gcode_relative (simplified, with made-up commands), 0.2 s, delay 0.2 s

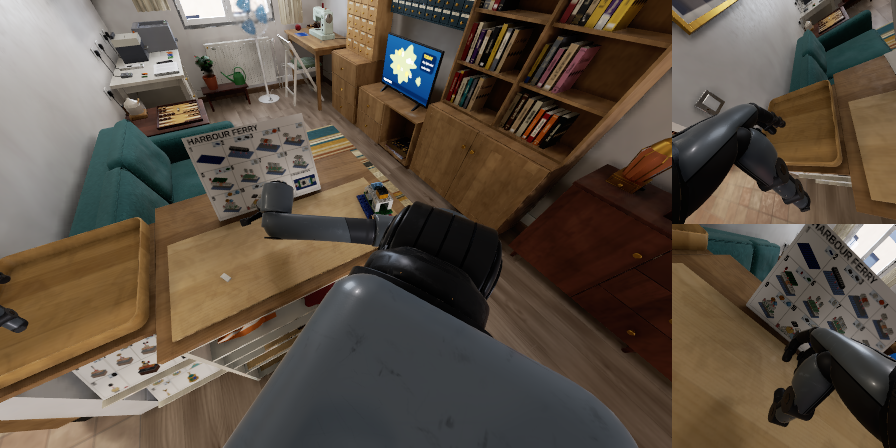R 517 -344 90, 1 2 -100, 89 -46 0, 26, tips 17 17 108, 27 75 109, 6 44 74, -13 40 67. L 597 107 312, 0 0 -100, -100 0 0, 96, tips 17 13 122, 29 -106 123, 6 -107 125, -18 -107 121. Base. Head -58 51. Camera 91 -65 658, 34 -53 -78, -85 -53 0

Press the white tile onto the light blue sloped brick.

T1 G91 G1 X4.5 Y45.8 Z-8.5 A-0.3 B0.0 C3.9 S25.9
